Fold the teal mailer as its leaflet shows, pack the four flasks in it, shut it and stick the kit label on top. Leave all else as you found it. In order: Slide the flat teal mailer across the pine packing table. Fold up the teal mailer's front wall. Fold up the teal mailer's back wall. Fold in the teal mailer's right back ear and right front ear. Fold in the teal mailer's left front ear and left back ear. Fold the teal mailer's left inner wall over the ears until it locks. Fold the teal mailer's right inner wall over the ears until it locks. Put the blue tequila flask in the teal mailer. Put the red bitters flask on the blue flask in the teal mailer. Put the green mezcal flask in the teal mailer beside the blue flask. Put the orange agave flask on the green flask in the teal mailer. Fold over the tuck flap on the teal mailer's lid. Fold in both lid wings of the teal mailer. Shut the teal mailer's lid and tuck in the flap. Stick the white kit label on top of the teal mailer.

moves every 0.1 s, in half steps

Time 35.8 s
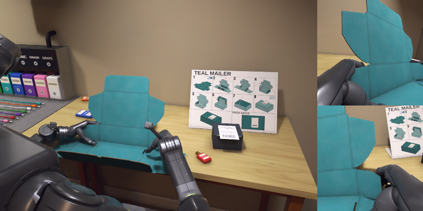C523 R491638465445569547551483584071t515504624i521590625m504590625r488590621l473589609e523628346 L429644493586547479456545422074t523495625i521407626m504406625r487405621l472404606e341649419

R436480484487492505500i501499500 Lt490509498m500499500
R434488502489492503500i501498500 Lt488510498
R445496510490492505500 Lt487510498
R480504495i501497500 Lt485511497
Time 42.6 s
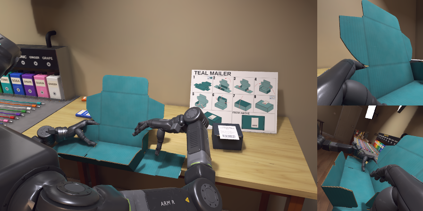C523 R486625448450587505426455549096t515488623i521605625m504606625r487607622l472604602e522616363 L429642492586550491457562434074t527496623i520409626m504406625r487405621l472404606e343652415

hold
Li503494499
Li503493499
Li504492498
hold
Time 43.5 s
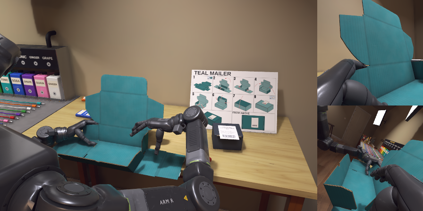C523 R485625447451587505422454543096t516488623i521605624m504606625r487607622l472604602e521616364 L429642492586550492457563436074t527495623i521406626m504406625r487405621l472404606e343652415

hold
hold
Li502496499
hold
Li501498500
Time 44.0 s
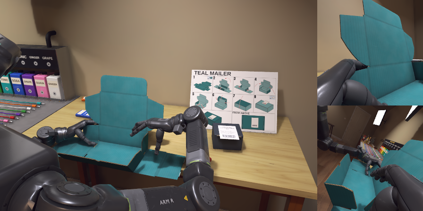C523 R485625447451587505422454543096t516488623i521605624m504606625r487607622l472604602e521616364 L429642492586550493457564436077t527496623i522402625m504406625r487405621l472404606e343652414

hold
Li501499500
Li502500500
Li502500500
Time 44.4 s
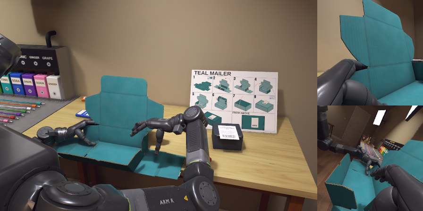C523 R485625447451587505422454543096t516488623i521605624m504606625r487607622l472604602e521616364 L429642492586550493458564436077t527496623i521403625m504406625r487405621l472404606e343652414

Li502500500
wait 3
Li502499499
hold
Rt505502501i500503499m500501500
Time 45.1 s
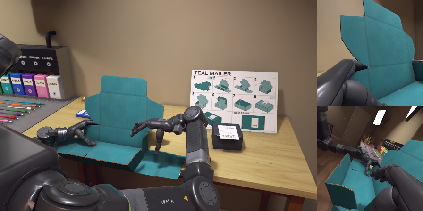C523 R485625447451587505422454543096t516488623i521605624m504606625r487607622l472604602e521616364 L429642492586550493458564436075t527496623i521407625m504406625r487405621l472404606e343653414

Rt531520502i501511495m500508499r500503499l500501500
Rt555551490i503525486m500522495r499512496l498504497
Rt554579470i505531478m501535486r497525488l494509494 Li502496500
Rt520590454i505529475m501532484r496528483l490515487
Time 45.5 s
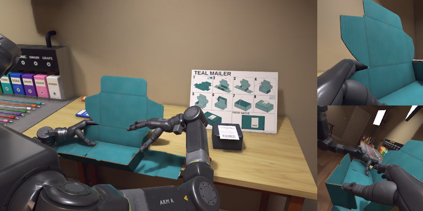C523 R485625447451587505422454543070t578548607i525632609m504635617r485625614l468609599e521616364 L429642492586550493458564436076t527496623i521406625m504406625r487405621l472404606e343653414

Rt487570459i503515485m501525483l490516485
Rm500513489r498510492l494510489 Li502497499
Ri500504495m500506493r499509492
Rt493505498l498504495
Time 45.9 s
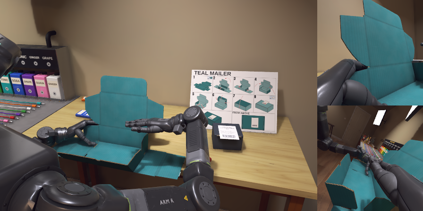C523 R485625447451587505422454543029t559602575i526640601m505651605r483641602l461620589e521616364 L429642492586550493458564436076t527496623i521405625m504406625r487405621l472404606e343653414

R483510489499502501500m500499500l499503497
R452534472496506502500t498501500m500499500r500501498
R426552459494510503500m500503495l500503497
R419556455494510503500l500502497
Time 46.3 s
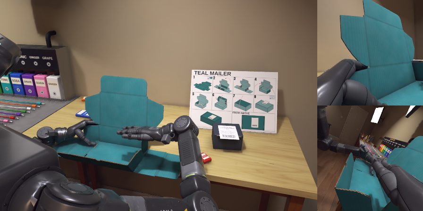C523 R477631442450587505425454547026t556604575i526641600m505648609r483645598l460623586e521623358 L429642492586550493458564436076t527496623i521405625m504406625r487405621l472404606e343653414

R435554465494508503500 Li502497500
R467552480
R493540493l499501499
R501524499m500499500
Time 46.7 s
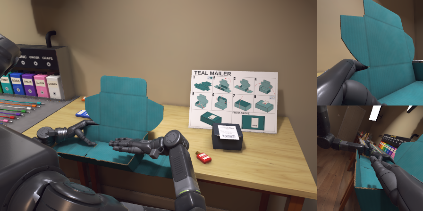C523 R468642438449586504427454551027t556604575i526641600m505650606r483645597l460622586e518630352 L429642492586550493458564436077t526497623i521404626m504406625r487405621l472404606e343653414

R501512501m500503496l499502498 Li502499499
R502508504l500502498
R502504510
R501500520
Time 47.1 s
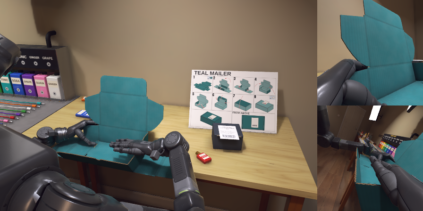C523 R469644439449586504427454551027t556604575i526641600m505650607r483645597l460624584e518631352 L429642492586550493458564436076t526496623i521406625m504406625r487405621l472404606e343653414

R498500526e495490523
R498500523l500499500 Li502497500
R499500518
R499500516l500499501
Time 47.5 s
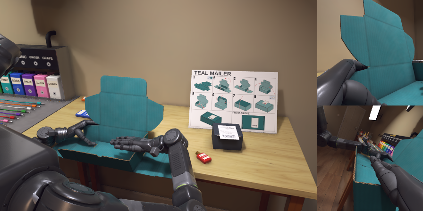C523 R468644444449586504427455551027t556604575i526641600m505650606r483645597l460623584e517629357 L429642492586550493458564436076t526496623i521405626m504406625r487405621l472404606e343653414

R498502520
R498506526t499501500
R498508526
R498506520
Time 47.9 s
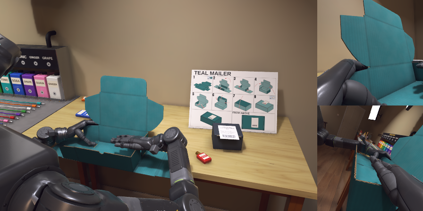C523 R468645449449586504427454551027t556604574i526641600m505650606r483645597l460623585e514628361 L429642492586550493458564436076t526496623i521405626m504406625r487405621l472404606e343653414

R499506513t499500500
R500510506
R500512500
R501516499 Li502499499
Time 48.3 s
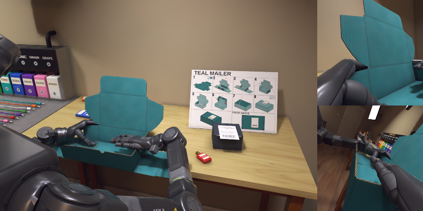C523 R468646450450586505427454551027t555604574i526641600m505650606r483645597l460623585e513628363 L429642492586550493458564436076t526496623i521405626m504406625r487405621l472404606e343653414

R500518497t498501500
Rt502500499
Rt501500499
Rt502499500
Li502496499
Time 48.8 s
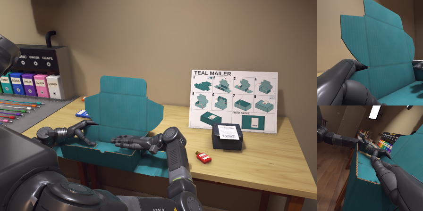C523 R468646450451587505426455550026t554605574i526641600m505650606r483645597l460623585e513628363 L429642492586550493458564436075t526496623i521407625m504406625r487405621l472404606e343653414

hold
L501506499512502505500i502495500
L501504496516502504500
L503504494519502503500
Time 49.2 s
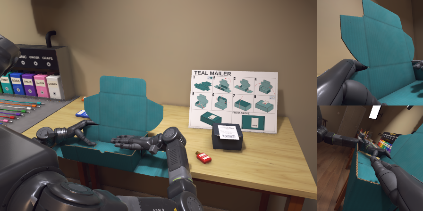C523 R468646450451587505426455550027t555604574i526641600m505650606r483645597l460623585e513628363 L429642491587550496458567439076t527496623i521404626m504406625r487405621l472404606e344653414

Rt500500501 L503504494521502503500
L503504494521502503500
R503514500 L504504496520502505500i503498499
R504514504t501500500 L506506500
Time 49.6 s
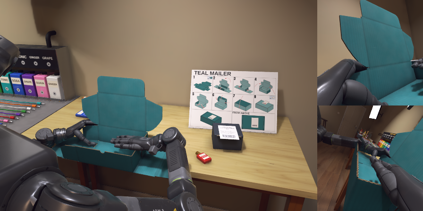C523 R468646450451587506426455550027t555604575i526641600m505650606r483645597l460623585e513628363 L428641491587550500459572445074t528495624i520406626m504406625r487405621l472404606e345654412

R505514510 L509506505
R505514513t502499499 L509506511
R505514513t499500500 L508508515
R506514514t500500499 L506512517507502504500i501500500
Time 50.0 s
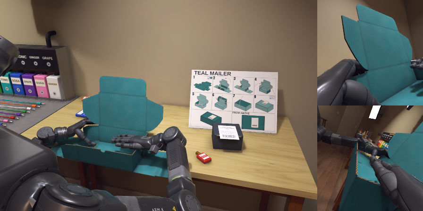C523 R468646452451587507426455550027t556604574i526641600m505650606r483645597l460623585e512627364 L429640492587550500458573446082t528501623i522403625m504406625r487405621l472404606e346654414

R506514517 L508514518
R506514517t501500500 L508514518i500501500
R506514517t502499500 L506514517i500502500
L506514511i499502500
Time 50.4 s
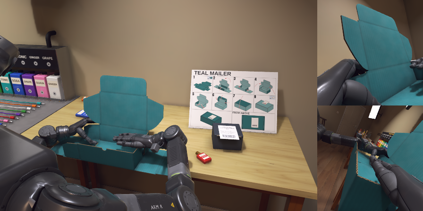C523 R469646455451587507426455550027t557603574i526641600m505650606r483645597l460623585e511626367 L430640495587550500458573446082t528501623i522404625m504406625r487405621l472404606e347653416

Rt499500500 L505514507i499501501
Rt502499501 Li499501501
Rt498501501
Rt501500501
Rt497501500 L500508508t486502501r500503500l500502501
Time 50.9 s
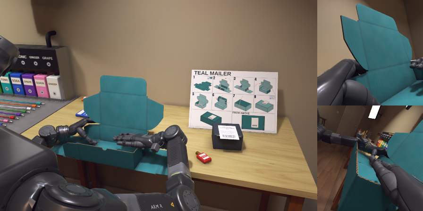C523 R469646455451587507426454550027t557603575i526641600m505650606r483645597l460623585e511626367 L430640495586550500458573446081t528502623i521405626m504406625r487405621l472404606e348653416

Rt499501500 L494496513t487489503i500505501m500503500l500503501
Rt498501500 L481490515498500509500t489474502i500512501m500507500r500505500l500505502
L466488510484496515500t495462496i500520500m500511499
Rt501500500 L455488505473494521500t501465493i500519499m500511499r500504500l500503501
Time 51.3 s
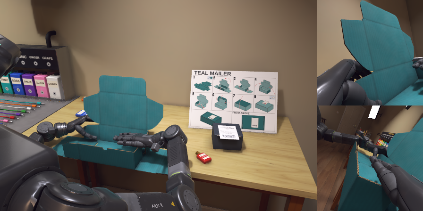C523 R470647456451587507426455550027t556604575i526641600m505650606r483645597l460623585e511626367 L426639497583555498454568442049t517478625i521417627m504412625r488409621l473408608e342650419

Rt500500499 L450490501467494524500t501476492i500517497m500512499r500504500l500503501
L449492505464494524500t499491496i500508498
Rt498501500 L451494509464494524500t498511502i500497499m500501500r500502500l500502501e438442530
Rt497501501 L450496514464494524500t497524506i500492501m500500501r500507500l500507500
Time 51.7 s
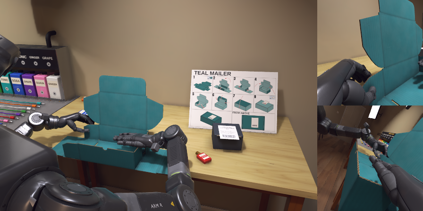C523 R469647456451587507426455550027t557604574i526641600m505650606r483645597l460623585e511626367 L415638497573567487448543426017t517459619i521431624m504423624r488413621l473411609e328640424

L450494514464494524500t498531505i500486501m500494501r500503500l500504500
Rt497501500 L450496489472494518500t499517503i500495501m500501501r500507500l499505500
Ri500500499 L452498445486496509500t500509500i500496500m500499500r500502500l500501500
Rt500500499 L459500414496498504500t499500500i500502500m500503500r500504500l500504500
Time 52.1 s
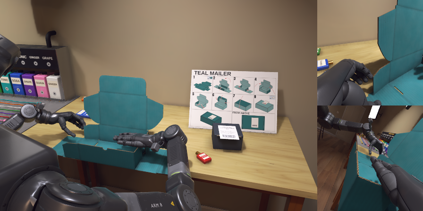C523 R469647456451587507426455550026t554605575i526642600m505650606r483645597l460623585e511626367 L405638496566572477447522418050t515485625i521420625m504420625r488419621l472417609e318631424

Rt501499500m500499500 L469498409499498504500t500499500
Rt502499500i500501499m500503496 L476498416499498507500i500501500m499500500r500505500l500504500
Rt500499500i501504495 L481498417497498506500t501491499i500504500m500502500l500503500
L481498420498496509500t500498500i500502500r500502500l500501500
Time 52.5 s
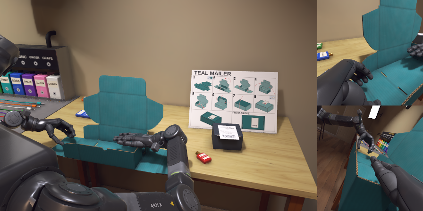C523 R469647456451587506426455550025t554604574i526640602m505649607r483645597l460623585e511626368 L398637476563574477448519417046t515483624i521422625m504422625r488424622l473421609e308631409

L482500424498496509500t500496500i500505500m500505500r500505500l500504500
Rt502500500 L511500434496498507500t499493500i500509500m500509500r500510500l500509500
L560500452t500498500i500502500m500501500r500505500l500505500
Rt502500500 L574498470499500501500t501487497i500506498m500503499r500503500l500504500
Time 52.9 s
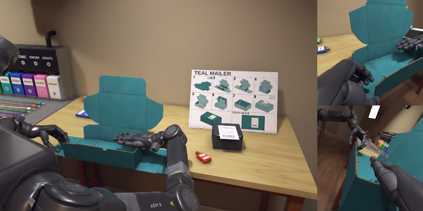C523 R469646456451587506426455550026t554604574i526640601m505650606r483645597l460623585e511626368 L398638463561576478449515415033t515477624i521429626m504429625r488431622l473428609e306631402

L545498490t500498500i500504500m500503500r500503500l500502500
Lt500498500i500504500r500505500l500505500
Lt499501502i500502501m500504501r500505500
Lt500498501i500504500m500505500r500505500l500505500
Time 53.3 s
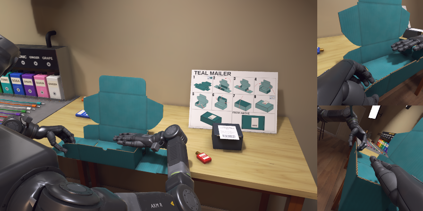C523 R469647456451587506426455550026t555604574i526640601m505650606r483645597l460623585e511626368 L406637461561576478449515415025t515473624i521433625m504432625r488435622l473432609e307631405

Rt499500501 Lt500497500i500504500m500505500r500505500l500505500
L503500500t500495500i500505500m500505500r500505500l500505500
Lt500495500i500505500m500505500r500505500l500506500
Li500505500m500505500r500505500l500506500
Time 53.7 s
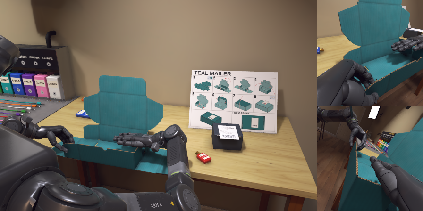C523 R469647456451587506426455550026t555604575i526640601m505650606r483645597l460623585e511626368 L406637461561576478449515415015t515468625i521439625m504438625r488441622l473438610e307631405

Rt501500500 Lt500495500i500505500m500505500r500505500l500506500
Lt500495500i500505500m500505500r500505500l500506500
Rt501500499 Lt500495500i500505500m500505500r500505500l500505500
Rt501500499 Lt500494500i500505500m500505500r500503500
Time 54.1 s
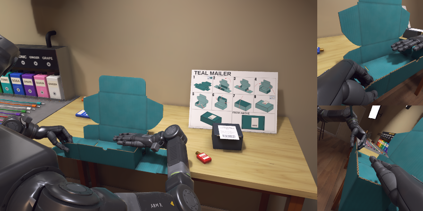C523 R469647456451587506426455550026t556604575i526640601m505650606r483645597l460623585e511626368 L406637460561576478449515415005t515464625i521444626m504444625r488447622l473445610e307631405

Rt500500499 Lt500498500i500505500r500502500
Lt501484494i500508497m500503498r500502500l500502500
Lt503470485i499516492m501506496
Rt501500500 Lt505463479i498520489m501508495
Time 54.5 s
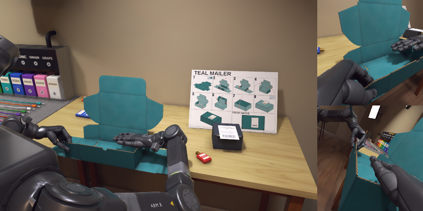C523 R469647456451587506426455550026t556604574i526640601m505650606r483645597l460623585e511626368 L406637461561576478449515415000t516459624i521445626m504448625r488450622l473448610e307631405

Rt502500500 Lt504466480i498522488
L506498505500510500500t504466481i497523488m500510495r501506497l500501500
Rt499500501 L512498516500524500500i497524488r501507497
Rt499500501 L517498526500536500500
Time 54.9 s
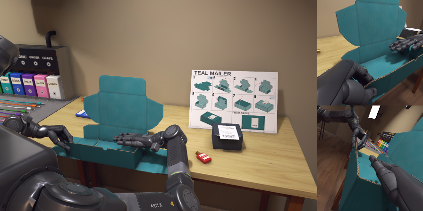C523 R469647456451587506426455550027t557604574i526640601m505650606r483645597l460623585e511626368 L407637462559576473443515419000t516458624i522445625m504448624r487451622l473449610e307630408

L523498532500542500500
L527498530500544500500
Rt501500500 L531498526500546500500
Rt501500500 L533498520501546499500
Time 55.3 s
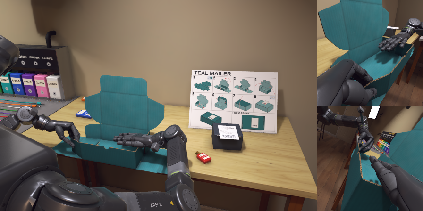C523 R469647456451587506426455550027t557603575i526640601m505650606r483645597l460623585e511626368 L410637467547576456421515441000t516458624i520446625m503449624r487452622l473450610e313626424

Rt498501500 L536498514501544499500
L536496514500534500500t502481492i500512495m501504498r501503499
L535492518t500499500i500499500m500501500r500501500
L536492517501500501500t500501500m500499500r500500499l500499500
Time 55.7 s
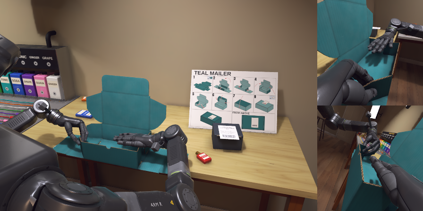C523 R469647456451587506426455550026t555604575i526640601m505650606r483645597l460623585e511626368 L416637470536576446409516461000t516460624i521446625m504448624r487450623l473450610e325627435

L537494510501492501500t500500499i499497500m500499499r500500499l500498500
Rt501500500 L541496502500490500500t501496498i500499500m500500499r501502498l500499500
L545498495500488500500t501495498i500499500m500499500r501503498l500499500
Rt502499500 L546498488500484500500t503497498i500494500m500494500r500496499l500495500
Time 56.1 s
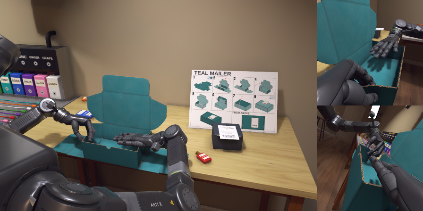C523 R469647456451587505426455550026t556604574i526640601m505650606r483645597l460623585e511626368 L423636472538576448411516458007t513468625i520445625m504447624r486445624l473448610e330628438

Rt499500500 L544498481500480500500t504503498i500489500m500487501r501489497l499482500
Rt499500500 L539498476500478500500t504497498i500494500m500493501r502493497l500492500
Rt500500499 L533500467500476500500t504502499i500493500m500491501r502492498l500492500
Rt499500500 L524500462500472500500r501495500l500494499
